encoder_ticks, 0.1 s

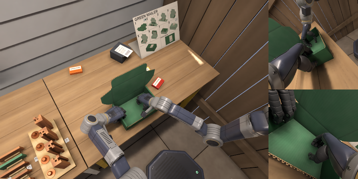R joints -41 26 18 77 -25 -68 29, 548 -16 17, 1 0 -100, 100 -8 1, 32, tips 16 27 123, 21 74 125, 4 75 125, -13 78 121, -27 80 109. L joints 24 54 -41 38 83 -89 -97, 565 146 46, -1 -25 -97, 7 97 -25, 8, tips 17 -37 122, 21 -59 124, 4 -61 124, -12 -63 121, -27 -65 109. Torso joints 622. Base. Camera 330 335 896, 33 -39 -86, -67 -74 7
1584,2341,2255,2927,1759,1270,2379,32,16,27,123,21,74,125,4,75,125,-13,78,121,-27,80,109,2318,2657,1586,2477,2994,1031,943,8,17,-37,122,21,-59,124,4,-61,124,-12,-63,121,-27,-65,109,622,0,0,2048

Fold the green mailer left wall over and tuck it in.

1585,2341,2255,2922,1760,1269,2378,42,15,16,125,21,77,126,4,78,126,-13,78,121,-27,80,109,2319,2659,1544,2529,2947,1055,1007,0,20,-68,107,20,-44,118,4,-54,122,-12,-61,120,-27,-61,109,621,0,0,2048
